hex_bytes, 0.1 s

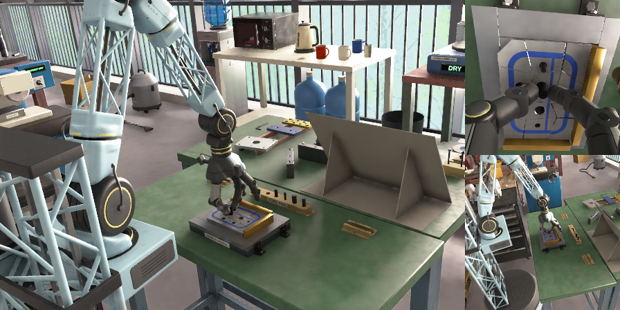R -73 694 1278, 3 100 3, 68 -4 73, 9, tips 0 -17 175, 30 94 176, 0 16 177, -30 95 176. Camera 767, -4 38 92, 100 9 0

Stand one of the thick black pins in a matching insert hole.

800800800800800800FFF8007CC80D80080080080084E81A800800800
